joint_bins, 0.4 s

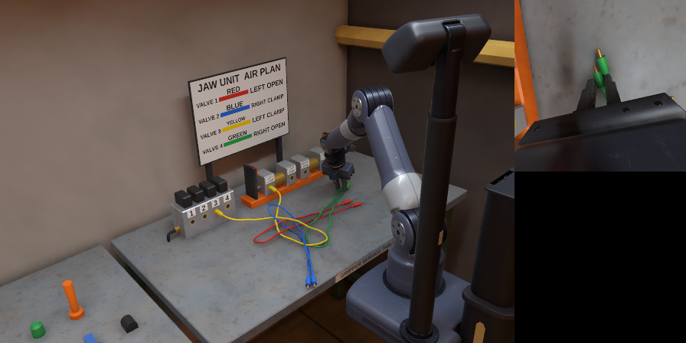R joints 22 49 75 -21 46 66, 560 -265 20, 9 -32 -94, -96 -27 0, 19. Torso joints 480. Base. Camera -505 933 868, 72 -54 -43, -63 -78 -7

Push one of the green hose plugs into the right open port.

128 130 128 127 127 129 3 128 128 128 128
